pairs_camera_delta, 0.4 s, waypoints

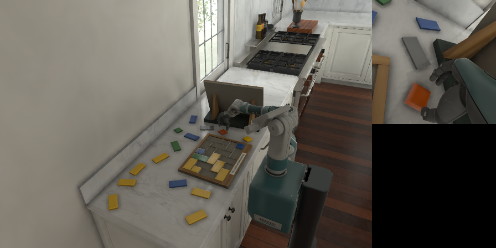R 251 17 1873, 5 83 55, -51 -45 73, 52, tips 15 13 124, 24 80 125, 6 80 125, -10 40 66, -21 39 60. Base. Camera 1110, -6 -83 -55

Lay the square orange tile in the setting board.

position x=+0 y=+25 z=+13 thumb thumb_x=+0 thumb_y=+0 thumb_z=+0 index index_x=+0 index_y=+0 index_z=+0 middle middle_x=+0 middle_y=+0 middle_z=-1 ring ring_x=+0 ring_y=+0 ring_z=+0 little little_x=+0 little_y=+0 little_z=-1 | base forward=+0 left=+0 turn_left=+0.0
